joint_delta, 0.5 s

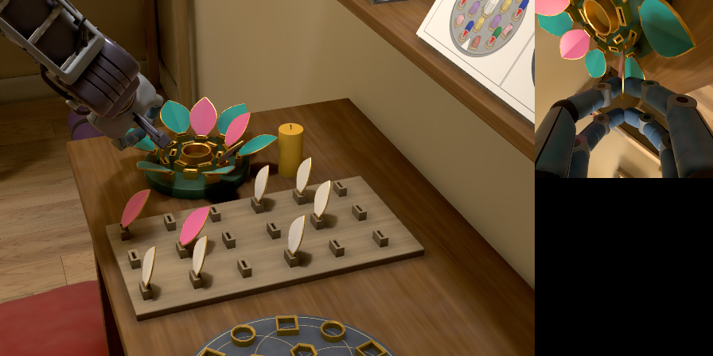R joints 65 13 128 93 32 95, 668 -431 109, 71 -27 -64, -23 78 -58, 0, tips 19 -7 146, 18 7 146, -18 6 146, -18 -6 146. Torso joints 198. Base. Camera -420 -248 678, 80 -29 -52, -34 -94 0

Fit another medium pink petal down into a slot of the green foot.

R496500514558496422501t500507497i500491496m500492496r500508496 B500500500
